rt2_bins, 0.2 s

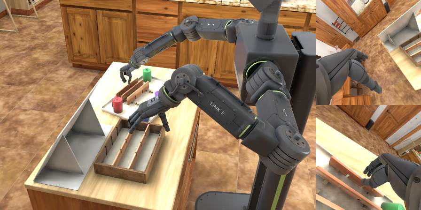R 642 -431 838, 0 0 -100, 90 -44 0, 13, tips 12 21 105, 18 46 105, 3 47 105, -8 34 55, -18 33 50. L 421 400 1192, 0 1 -100, -100 0 0, 81, tips 13 10 103, 18 -89 104, 3 -90 105, -11 -90 102, -24 -88 86. Base. Camera 341 1166 1809, 6 -82 -57, -100 -9 1

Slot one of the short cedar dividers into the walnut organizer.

0 128 128 115 128 128 128 214 128 128 128 128 128 128 128 128 128 128 128 128 128 128 128 128 128 128 128 128 128 0 128 128 128 128 128 128 128 128 128 128 128 128 128 128 128 128 128 128
